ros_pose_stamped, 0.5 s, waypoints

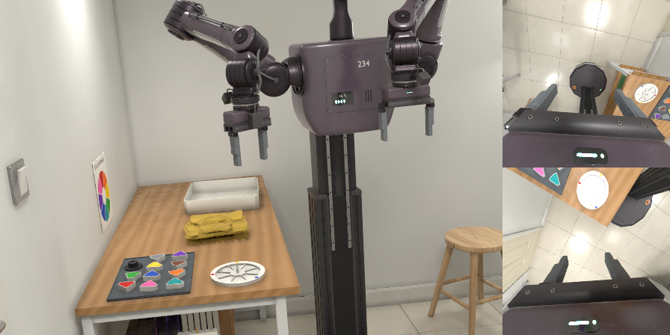R 369 -352 386, 0 1 -100, -46 89 1, 70. L 371 55 403, 0 0 -100, 0 -100 0, 110. Base. Camera 1740 -552 678, -96 14 -22, 16 98 -8
right_pose: {position: {x: 0.3688, y: -0.3519, z: 0.3859}, orientation: {x: -0.239, y: 0.971, z: 0.003, w: 0.000}}
right_gripper: {position: 0.0700}
left_pose: {position: {x: 0.3712, y: 0.0548, z: 0.4026}, orientation: {x: -1.000, y: 0.000, z: 0.001, w: 0.001}}
left_gripper: {position: 0.1100}
base: {forward: 0.0000, left: 0.0000, turn_left: 0.000}

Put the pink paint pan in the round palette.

right_pose: {position: {x: 0.3236, y: -0.4305, z: 0.3120}, orientation: {x: -0.487, y: 0.873, z: -0.001, w: -0.001}}
right_gripper: {position: 0.0514}
left_pose: {position: {x: 0.3716, y: 0.0547, z: 0.4026}, orientation: {x: -1.000, y: 0.000, z: 0.001, w: 0.001}}
